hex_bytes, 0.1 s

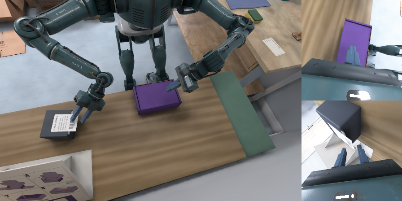R -265 600 154, -56 46 -69, 62 79 3, 34. L 125 543 285, -60 79 -14, -24 -1 97, 0. Base. Camera 1463, 7 92 38, 100 -8 0

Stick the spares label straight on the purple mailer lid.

8057F080A800800800FFF800800800800800800FFF800800800
